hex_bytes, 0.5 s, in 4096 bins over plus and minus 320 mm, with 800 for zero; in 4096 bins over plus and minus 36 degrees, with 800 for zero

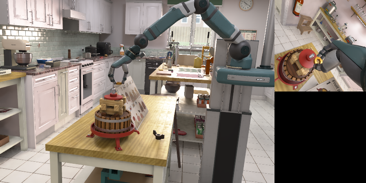R -87 222 1262, 1 100 0, -99 1 -17, 26, tips 14 25 124, 21 66 125, 4 67 125. Base. Camera 531, 1 21 98, 100 -4 0

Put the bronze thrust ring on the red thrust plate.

8708998247F98027B2E20800800800800800800800800800800800800
